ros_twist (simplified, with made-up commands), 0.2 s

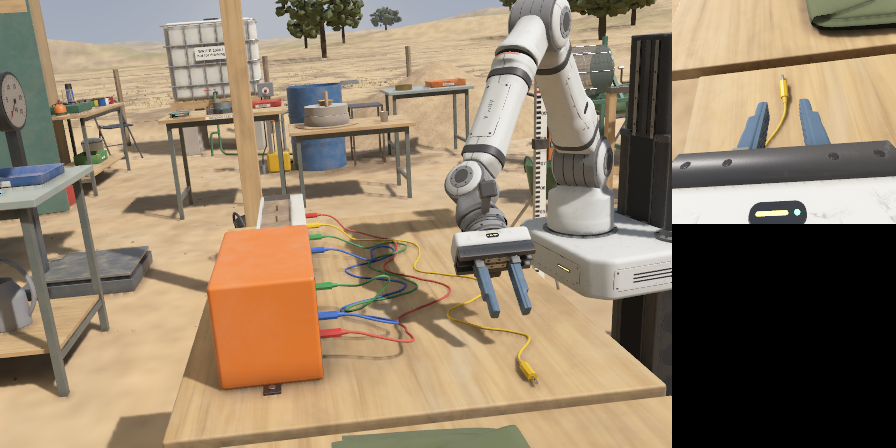R 513 519 68, 13 81 -57, 99 -17 -1, 33. Camera 898 1251 431, -19 -94 -27, -97 22 -8

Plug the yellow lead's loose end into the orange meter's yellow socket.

twist: {linear: {x: -0.006, y: 0.018, z: -0.011}, angular: {x: 0.05, y: 0.02, z: 0.09}}
gripper: {position: 0.033}
